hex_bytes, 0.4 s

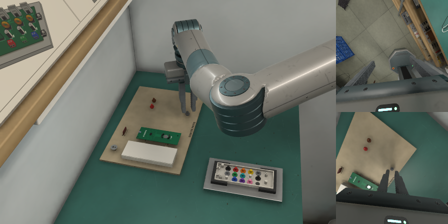R 30 736 872, 1 100 1, 98 -1 18, 20. L 591 461 161, 0 100 0, -76 0 65, 128. Base. Camera 785, -3 65 76, 100 5 0

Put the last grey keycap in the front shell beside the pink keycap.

8007FF864800800800E07800800800800800800000800800800
